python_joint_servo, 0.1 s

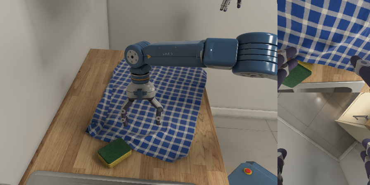R joints 112 4 4 3 -108 -91, 693 -256 228, -2 7 -100, 5 100 7, 126, tips 0 -75 146, 12 74 147, -12 74 147. L joints 154 61 73 -63 -82 30, 432 637 74, -20 9 -98, -71 -70 8, 93, tips 0 56 145, 12 -54 146, -12 -54 147. Torso joints 706. Camera -14 1048 646, 60 -53 -60, -65 -76 2
right.servo_j([1.951, 0.075, 0.070, 0.046, -1.888, -1.582])
right.gripper.move(0.126)
right.move_thumb(0.000, -0.075, 0.146)
right.move_index(0.012, 0.074, 0.147)
right.move_middle(-0.012, 0.074, 0.147)
left.servo_j([2.695, 1.069, 1.269, -1.107, -1.434, 0.528])
left.gripper.move(0.093)
left.move_thumb(0.000, 0.056, 0.145)
left.move_index(0.012, -0.054, 0.146)
left.move_middle(-0.012, -0.054, 0.147)
torso.move(0.706)

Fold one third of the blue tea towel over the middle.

right.servo_j([1.960, 0.074, 0.087, 0.045, -1.880, -1.581])
left.servo_j([2.659, 1.072, 1.185, -1.094, -1.430, 0.301])
left.move_index(0.012, -0.055, 0.146)
